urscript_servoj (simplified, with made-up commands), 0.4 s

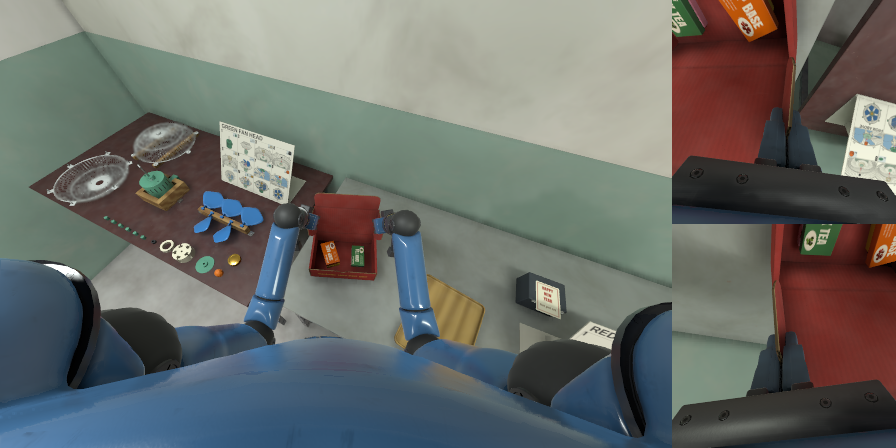R joints -9 3 113 3 -84 -5, 549 -127 198, 52 13 -84, -26 97 -1, 7. L joints -9 3 113 3 -84 -6, 549 125 198, 52 -14 -84, 27 96 0, 7. Torso joints 755. Base. Camera 99 5 889, 54 4 -84, 7 -100 0
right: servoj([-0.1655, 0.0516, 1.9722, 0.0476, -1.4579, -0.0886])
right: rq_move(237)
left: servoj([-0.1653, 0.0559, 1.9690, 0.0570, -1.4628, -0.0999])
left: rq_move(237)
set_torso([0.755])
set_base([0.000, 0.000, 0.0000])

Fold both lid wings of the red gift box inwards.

right: servoj([-0.3268, -0.0443, 2.0071, -0.2255, -1.3617, 0.3797])
right: rq_move(243)
left: servoj([-0.3290, -0.0388, 2.0055, -0.2200, -1.3649, 0.3732])
left: rq_move(244)
set_base([0.000, 0.000, 0.0001])
